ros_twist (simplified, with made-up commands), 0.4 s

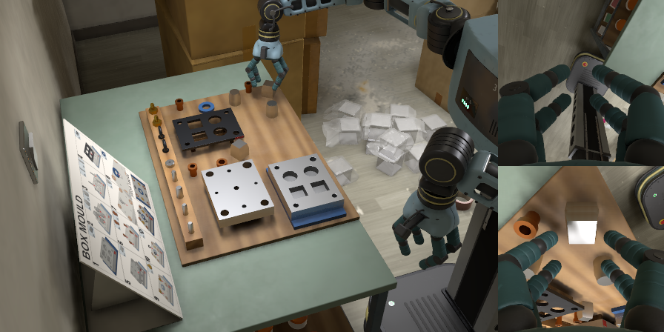R 434 -543 70, 12 17 -98, -81 59 0, 46, tips 19 -31 131, 19 31 131, -19 31 131, -19 -31 131. L 422 278 247, -1 0 -100, 39 -92 0, 22, tips 19 19 131, 19 -19 131, -19 -19 131, -19 18 131. Base. Camera 868 790 1037, -19 -71 -68, -95 30 -4

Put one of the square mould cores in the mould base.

right_twist: {linear: {x: -0.001, y: 0.000, z: -0.043}, angular: {x: 0.02, y: 0.00, z: -0.02}}
right_gripper: {position: 0.047}
right_thumb: {thumb_x: 0.000, thumb_y: 0.000, thumb_z: 0.000}
right_index: {index_x: 0.000, index_y: 0.000, index_z: 0.000}
right_middle: {middle_x: 0.000, middle_y: 0.000, middle_z: 0.000}
right_ring: {ring_x: 0.000, ring_y: 0.000, ring_z: 0.000}
left_twist: {linear: {x: 0.000, y: 0.000, z: 0.000}, angular: {x: 0.00, y: 0.00, z: 0.00}}
left_gripper: {position: 0.022}
left_thumb: {thumb_x: 0.000, thumb_y: 0.000, thumb_z: 0.000}
left_index: {index_x: 0.000, index_y: 0.000, index_z: 0.000}
left_middle: {middle_x: 0.000, middle_y: 0.000, middle_z: 0.000}
left_ring: {ring_x: 0.000, ring_y: 0.000, ring_z: 0.000}
cmd_vel: {linear: {x: 0.000, y: 0.000}, angular: {z: 0.000}}
